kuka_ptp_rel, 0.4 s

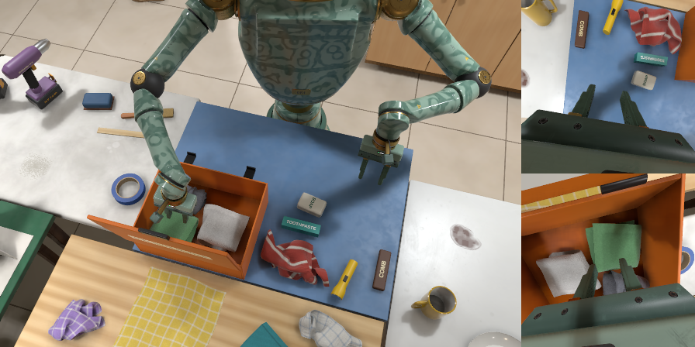R joints 64 43 -70 71 92 -97 70, 549 -357 120, 8 -11 -99, -23 -97 9, 40. L joints 50 52 -58 124 82 -102 76, 437 204 199, 36 -12 -93, -31 -95 0, 46. Torso joints 410. Base. Camera 1069 -60 1368, -47 -4 -88, -5 100 -2

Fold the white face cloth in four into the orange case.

R: PTP_REL {A1 -0.02, A2 -0.45, A3 0.66, A4 0.86, A5 0.91, A6 0.27, A7 -5.83}
L: PTP_REL {A1 -0.02, A2 0.02, A3 0.02, A4 -0.01, A5 -0.01, A6 0.05, A7 -0.05}
